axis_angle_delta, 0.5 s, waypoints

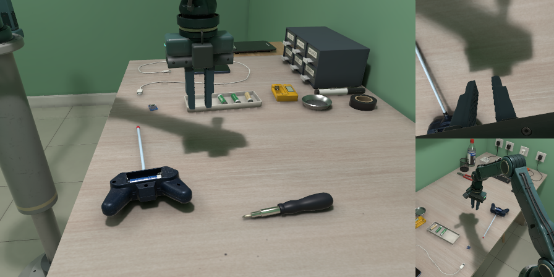R 492 -258 854, 0 1 -100, 100 10 0, 20. Camera 457 -807 1096, 8 86 -51, 100 -9 -1

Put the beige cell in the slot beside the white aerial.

position: 10.7 16.4 -0.6; rotation: 0.77 0.00 -0.63 9.7
